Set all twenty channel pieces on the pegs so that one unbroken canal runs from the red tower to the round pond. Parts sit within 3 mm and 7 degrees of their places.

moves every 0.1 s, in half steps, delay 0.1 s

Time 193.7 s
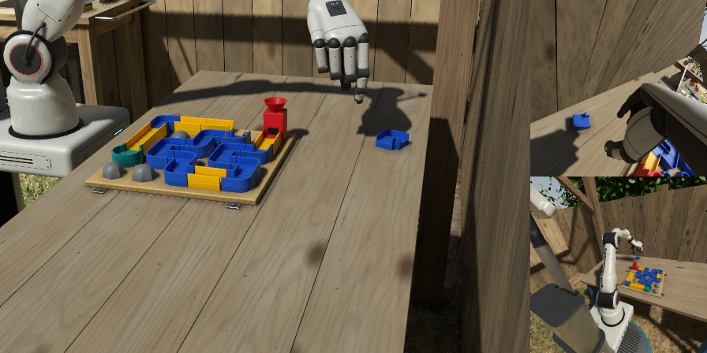C525 R543611584512599503519501402039t521525677i521608678m509562605r486557594l470555585e422529617

R584562506501512482500
R550556503501508486500
R520544501
R502522498
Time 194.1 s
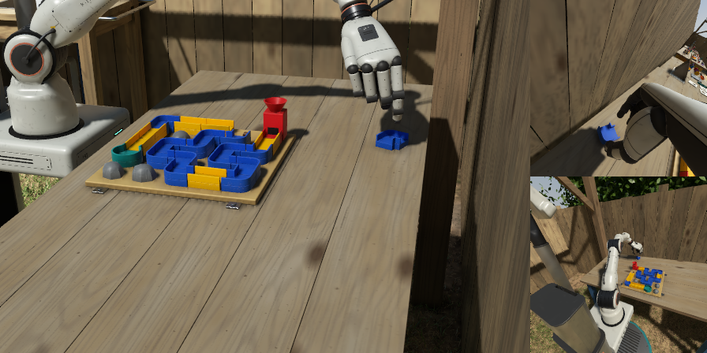C525 R562624585523597503510501401039t521525677i521608678m509562605r486557594l470555585e437544618

hold
hold
hold
hold
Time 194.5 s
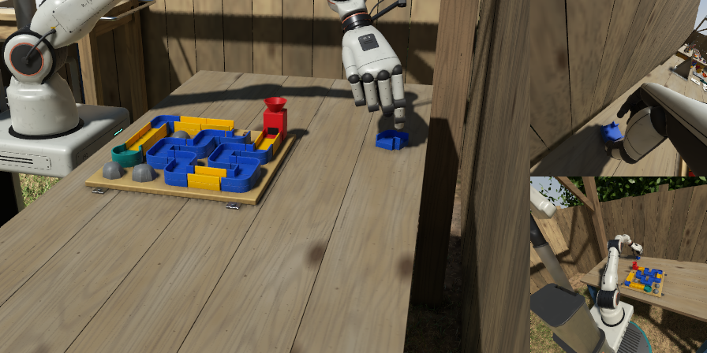C525 R563626585524597503510500401039t521525677i521608678m509562605r486557594l470555585e437544618

R498510496t500499500
R496522494
R496530494
R498528498
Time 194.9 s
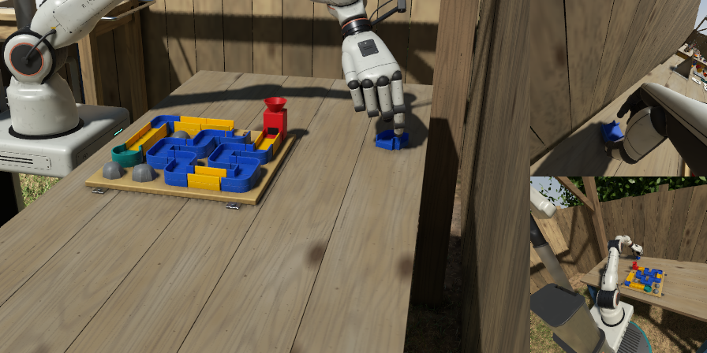C525 R562630584524597503510500401040t521524677i521608678m509562605r486557594l470555585e438545618

R498524500
R498514500
R498504498
hold
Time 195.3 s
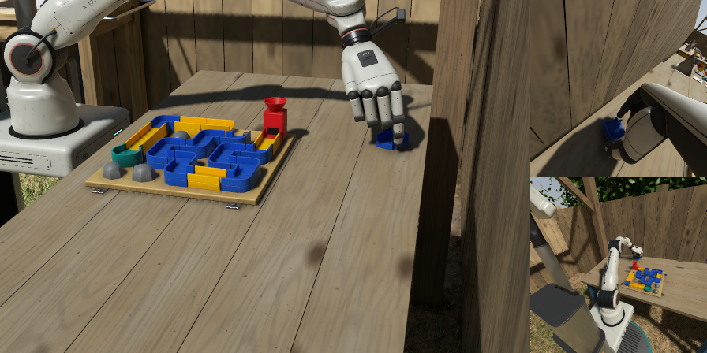C525 R563634584524597503510500401040t521524677i521608678m509562605r486557594l470555585e439546617

hold
R498498500
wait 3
R496496500
hold
hold
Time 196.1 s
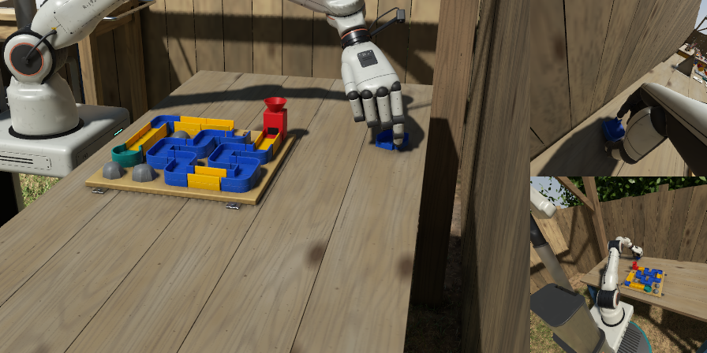C525 R562634584524597503510500401040t521524677i521608678m509562605r486557594l470555585e439546617

hold
R498500500t500504500i500497500
Rt500506500i500495500
R498500498t500506500i500495500
R498502498t500505500i500495500
Rt500505500i500495500
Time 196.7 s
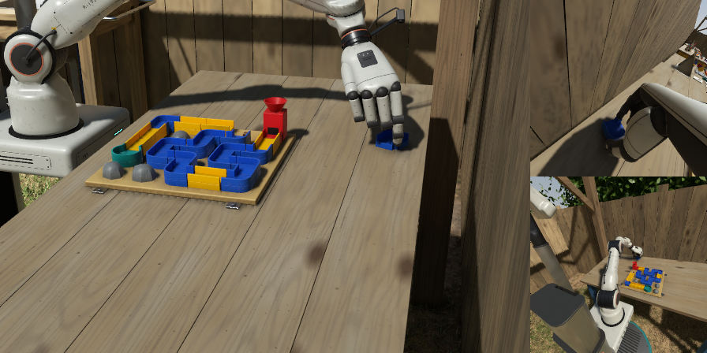C525 R562635584524597503510500401032t521530677i521604678m509562605r486557594l470555585e439546617

R498498500t500505500i500495500
R498480500t500502499i500498499
R494456500500502500500t501506499i501493499m500500497r499501498l500500498
R476422501500514498500t501511498i501488498m500499495r500500496l501500496
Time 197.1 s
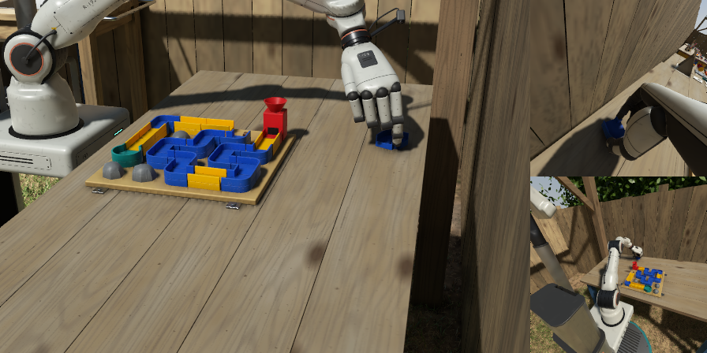C525 R562634584524597503510500401029t521532677i521602678m509562605r486557594l470555585e438546617

R452402504500528500500t501512498i501488498m500500495r500500496l501501496
R419410508500540500500t501513498i501487498m500500495r500500496l501501496
R395434513500548502500m500500496r500500496l501501496
R379452514500550502500m500500496r500501496
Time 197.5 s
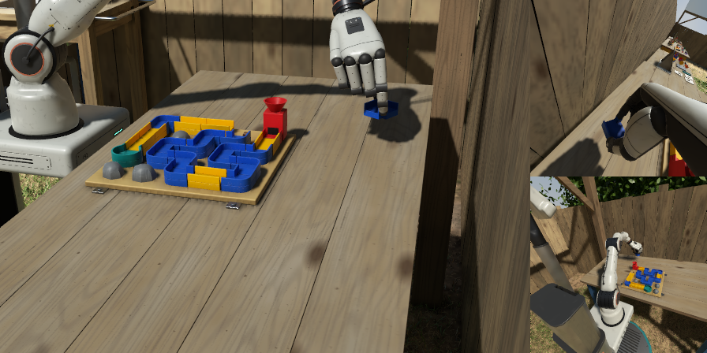C525 R550614585525597497487500401027t521533677i521600678m509562598r486557588l470556579e429535620

R375464512500550502500m500500496r500501496l500501497
R371476512502550504500m500500496r500501496l500501497
R369484511502550504500m500500496r499501496l500501497
R367490511502552504500
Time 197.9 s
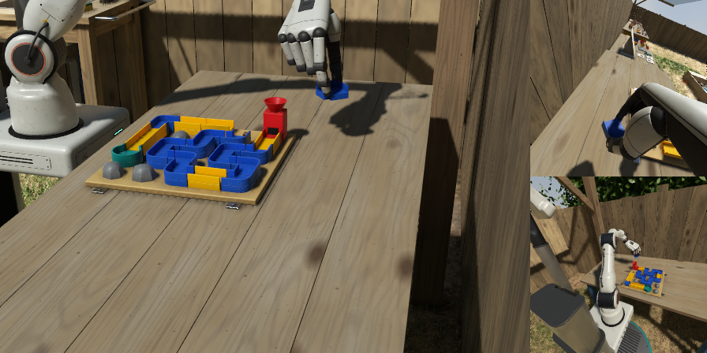C525 R526608588524596489456501410027t521533677i521600678m509562593r486558583l470558576e419527622

R367496513502552506500m500501497r499502498l500501498
R369504513502550506500
R375514512500548504500
R404544507500538504500m500501499r500502499
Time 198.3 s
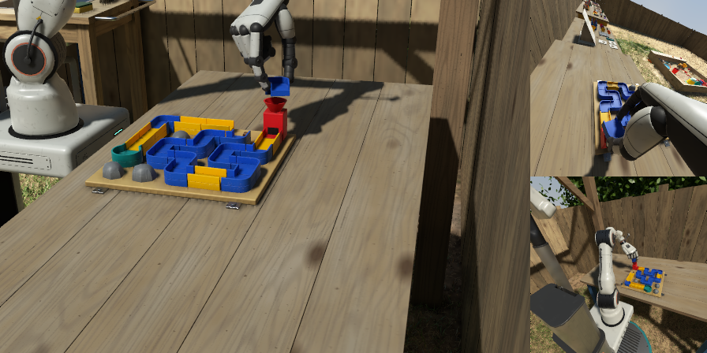C525 R494607591518597481423502436028t521533677i521600678m509563589r486560580l469559573e404518622

R442574503502524506500
R472574501502512506500
R490552501
R496526500
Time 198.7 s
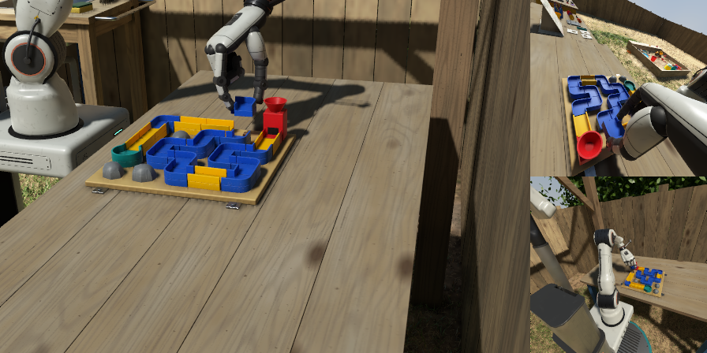C525 R483620592513597479414500449028t521533677i521600678m509564589r486561580l469559573e406519622

hold
hold
R498498500
hold
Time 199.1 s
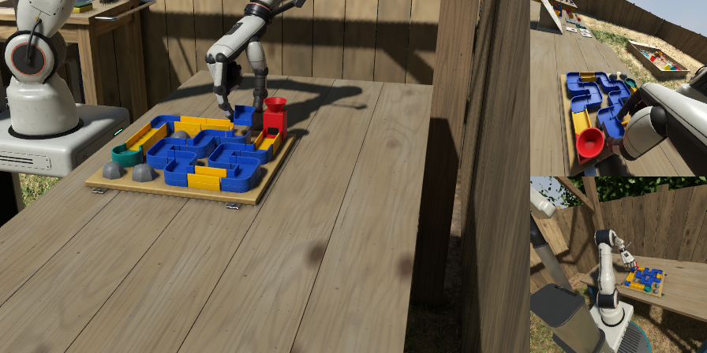C525 R483623592512597479414500449028t521533677i521600678m509564589r486561580l469559573e407519621

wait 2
R498506498500502500500
R498514498
R498522498500502500500
R496526498
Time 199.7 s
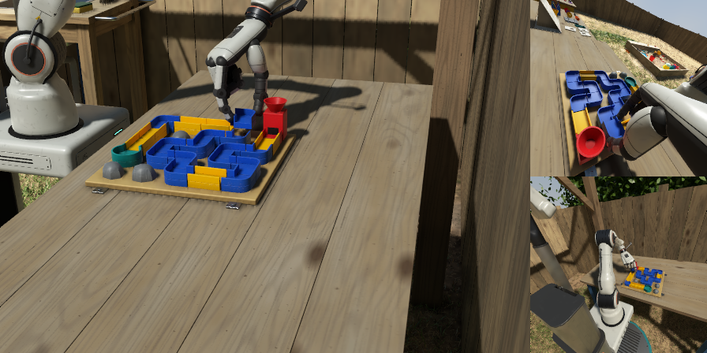C525 R483625592512597479414500450028t521533677i521600678m509564589r486561580l469559573e408520621

R496524498
R494522500
R496516500
R498512500
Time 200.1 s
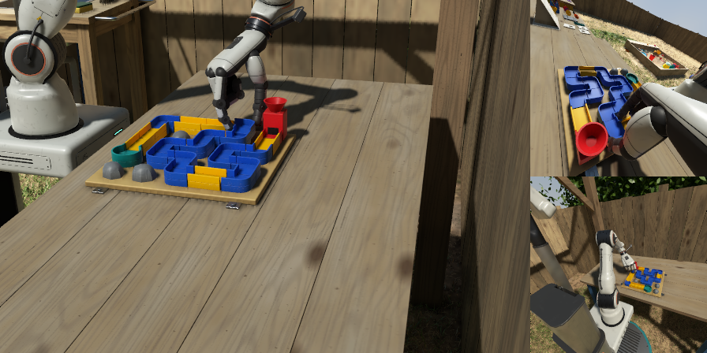C525 R483631591512597479413499450028t521533677i521600678m509564589r486561580l469559573e410521622

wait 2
R498500498t500510498i501491498
Rt500503499i500497499
Rt500499500i500501500
Rt500499500i500501500
Rt500498500i500502500
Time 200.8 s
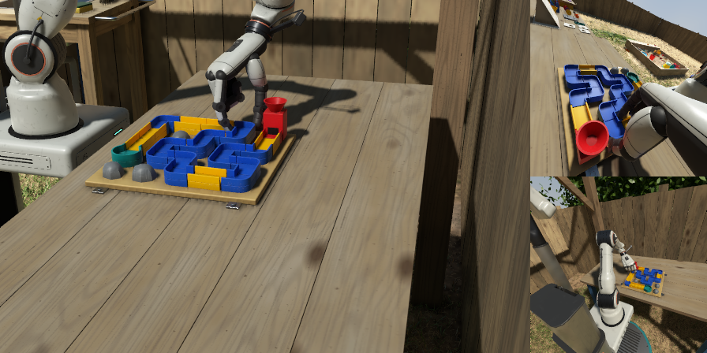C525 R483632591512597479413500450031t521531677i521602678m509564589r486561580l469559573e411521621

Rt500498500i500502500
Rt500496500i500505500m500499503r500499502l500499502
Ri500503500m500499508r500498506l500498505
Rm500499508r500498504
Rm500500509r500498509l501498508
R498496500m500500508
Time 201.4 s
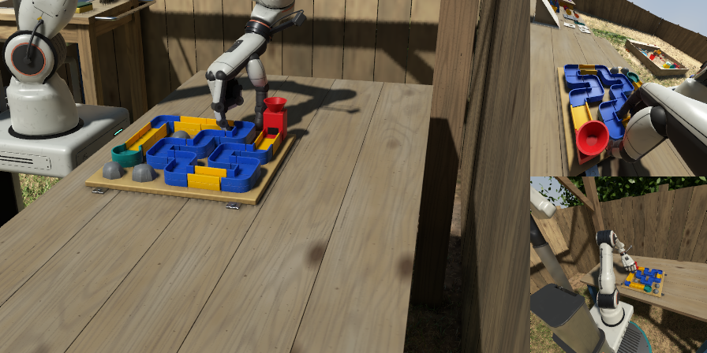C525 R483632591512597479413500450036t521527677i521606678m509562597r486559585l469557578e411521621

R498478500m500499507r500499506l501499505
R498454500m500500503r500500503
R498418498m500500502
R496390498
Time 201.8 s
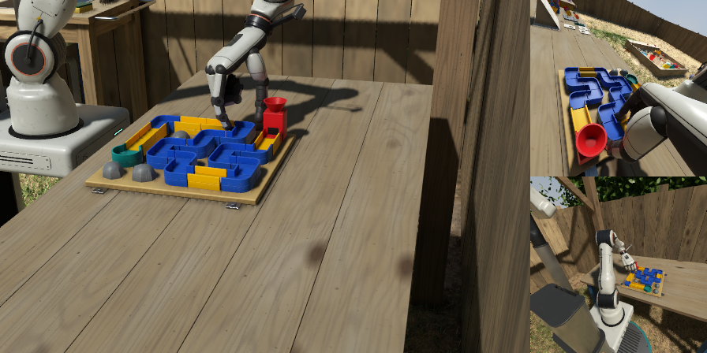C525 R483627592512597479413500450036t521527677i521606678m509562604r486557593l470555584e409520621

R496374498
R496380500l500500501
R496412500
R498446500
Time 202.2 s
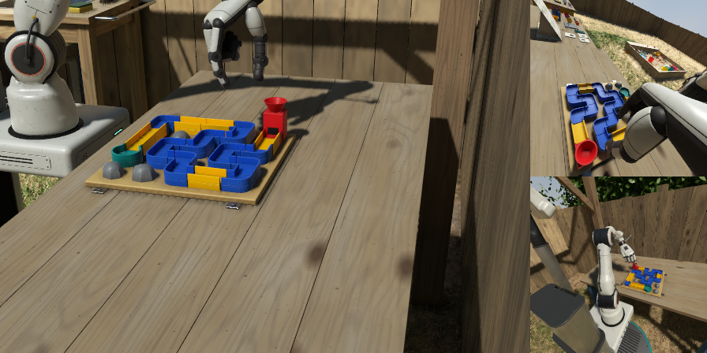C525 R482602592512597480414501450036t521527677i521606678m509562605r486557593l470555584e400516621

R498476498
R498492498498500500500l501500500
hold
hold
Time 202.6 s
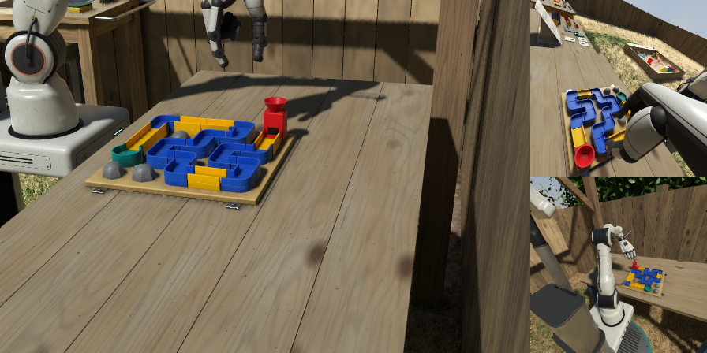C525 R482594591512597479414500450036t521527677i521606678m509562605r486557593l470555585e399515621

R498500500
hold
hold
R498500500
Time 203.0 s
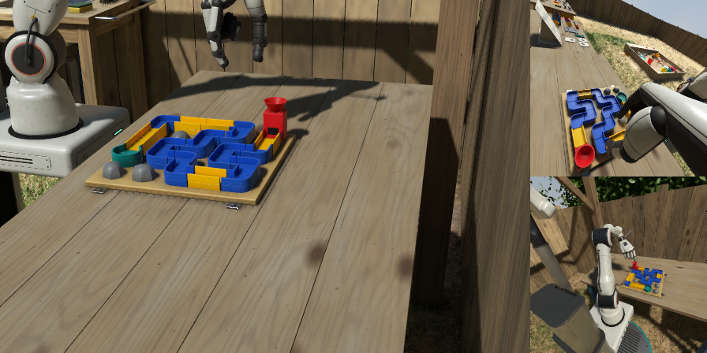C525 R482594592512597479413500450036t521527677i521606678m509562605r486557593l470555585e399515621

hold
hold
hold
hold
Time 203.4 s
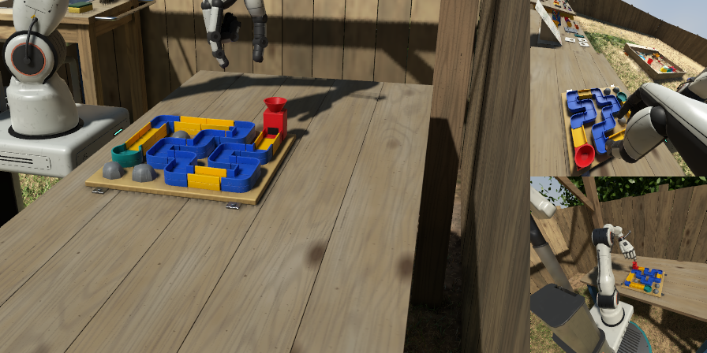C525 R482595592512597479413500450036t521527677i521606678m509562605r486557593l470555585e399515621

done
